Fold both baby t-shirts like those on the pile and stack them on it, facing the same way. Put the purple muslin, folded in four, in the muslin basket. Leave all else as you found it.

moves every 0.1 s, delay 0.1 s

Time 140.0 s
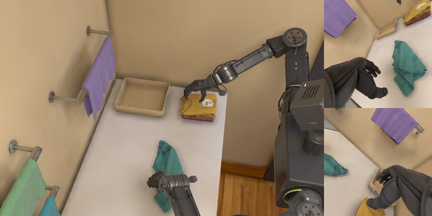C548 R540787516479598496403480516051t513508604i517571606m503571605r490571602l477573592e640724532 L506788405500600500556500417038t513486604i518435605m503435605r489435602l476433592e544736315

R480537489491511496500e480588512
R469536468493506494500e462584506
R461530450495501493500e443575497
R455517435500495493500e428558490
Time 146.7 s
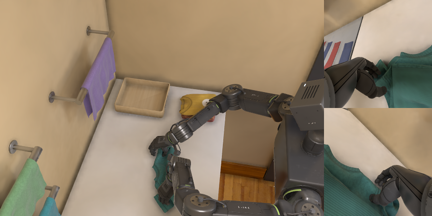C548 R501828469499600501402499519030t512518605i518560605m503561605r490561602l476563592e585778511 L514823417529594518580466549032t512483604i518438606m503438605r489438602l477436592e533737355

R501501500500500500500 L500503499497500505500
Rt501500500 L500505499496500507500
L500506499495500508500
L500505499495500508500
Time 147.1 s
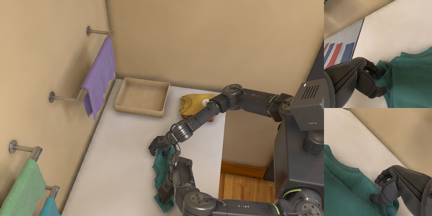C548 R501828469499600501402499519030t512518605i518560605m503561605r490561602l476563592e585778511 L513824417523596515582472550032t512483604i518438606m503438605r489438602l477436592e533737358

L501504500496500507500
L501503499
L501501499499500502500
R501501499500500500500
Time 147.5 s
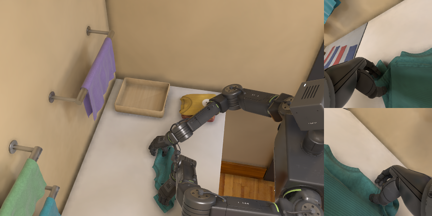C548 R501828469499600501402499519030t513518605i518560605m503561605r490561602l476563592e585778511 L513826417516598510584481551032t512483604i518438606m503438605r489438602l477436592e533737361

Rt500499500
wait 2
Rt500505500i500496500m500495500r500494500l500495500 Lt500495500i500506500m500505500r500505500l500506500
hold
Ri500496500m500495500r500494500l500495500 Li500506500m500505500r500505500l500506500
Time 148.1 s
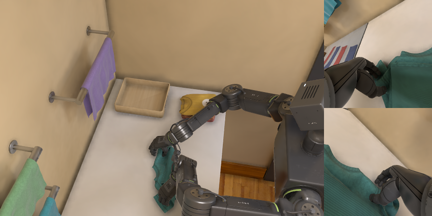C548 R502828469499600500402499519024t512520605i518558605m503557605r490557603l476559592e585778511 L513826417516598510584481551024t512479604i518443606m503442605r489442602l476441592e533737361

R500502500t500505500i500496500m500495500r500494500l500495500 Lt500497500i500506500m500505500r500505500l500505500
Rt500505500i500496500m500495500r500494500l500494500 L500500500t500497500i500506500m500505500r500505500l500505500
Rt500505500i500496500m500495500r500494500l501494500 Lt500497501i500506500m500505500r500505500l501505500
Rt500506500i500495500m500495500r500494500l501494500 Lt500496501i500506500m500505500r500505500l501505500
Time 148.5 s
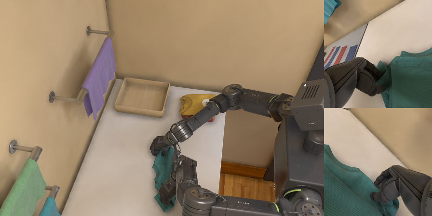C548 R502828469499600500402499519015t512524605i518553605m503551605r490549603l477552592e585778511 L513826417516598510584481551015t512476604i518449606m503448605r489447602l477447592e533737361

Rt501506500i500495500m500495500r500494500l500494500 Lt500495500i500507500m500505500r500505500l500505500
Rt501507500i500495500m500495500r500494499l500495500 Lt500493500i500507500m500506500r500506500l500505500
Rt501507499i500495500m500495500r500494499l500494500 Lt500493500i500507499m500506500r500506500l500505500
Rt500508499i500495500m500495500r500494500l500494500 Lt500494500i500507498m500506500r500506500l500505500
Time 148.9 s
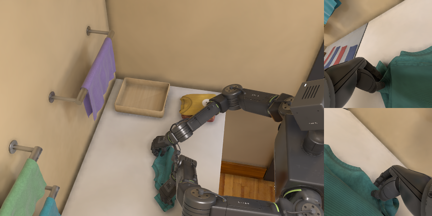C548 R501828469499600500402499519004t512529605i518547605m503545605r490542602l477545592e585778511 L513826417516598510584481551002t513470605i518457606m503454606r489454603l477453592e533737361

Rt500507499i500495500m500495500l500494500 Lt500493499m500506499r500506500l500505500
Rt500506500i500494499m500494500 Lt500491499m500507499r500506500l500505500
Rt501501499i500493498 Lt502483494i498509496m501505497
Rt501511497m500496498 Lt503470486i497516492m501509495
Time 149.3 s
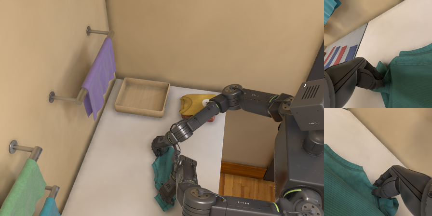C548 R501828469499600500402499519000t512531606i518544606m503542607r489538603l476540592e585778511 L513826417516598510584481551000t512469606i518457606m503457607r489461603l476459592e533737361

Rt503524490i498487494m501493495 Lt505461478i496522488m502512493
Rt505536482i497481491m501490494
Rt505537480i498480490m502489494
hold
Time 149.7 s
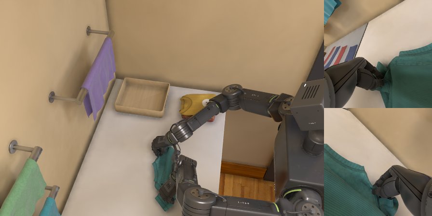C548 R501828469499600500402499519000t513533605i518543606m505541606r490538603l477539592e585778511 L513826417516598510584481551000t512467605i519457606m502461605r489462603l477460592e533737361

hold
Rt505535480
Ri497479490
hold
hold
Rm503489494
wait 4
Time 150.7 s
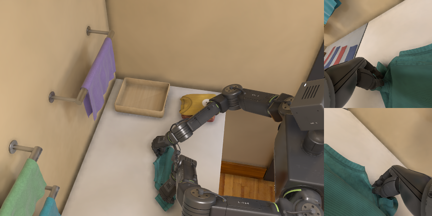C548 R501828469499600500402499519000t512534605i518543606m503540606r490538603l477539592e585778511 L513826417516598510584481551000t512467605i519457606m502461605r489462603l477460592e533737361

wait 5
R502496499 L501495498499502501500e501492502
R503490499500499501500 L500490498499505502500e501489499
R504484499500498501500 L500485497499507502500
R505479499500498501500 L500483497499508502500
R506477499500498501500 L500482496499509503500
